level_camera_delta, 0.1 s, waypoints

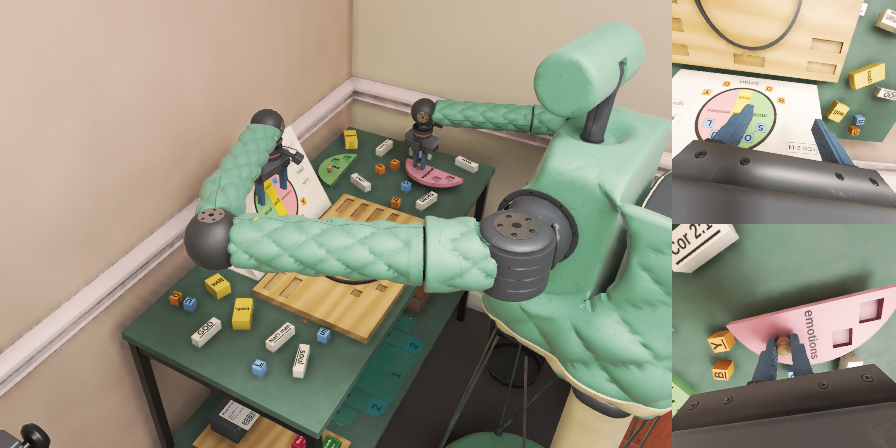R 288 1178 1819, 0 100 0, 80 0 -60, 18. L -178 989 1388, 0 100 0, -59 0 -81, 82. Base. Camera 1236, 0 62 78, 100 0 0

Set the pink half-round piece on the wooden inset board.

R495468488500500500482 L504518462500483500460 B500499500
